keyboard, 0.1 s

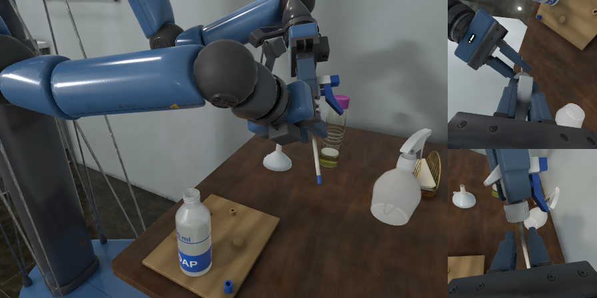R 150 207 452, 66 56 50, 75 -51 -43, 24. L 153 162 510, 1 66 -75, 20 74 64, 21. Base. Camera 444, 0 47 88, 100 0 0

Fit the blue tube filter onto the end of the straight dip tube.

R> a5 r4 s4 L> x21
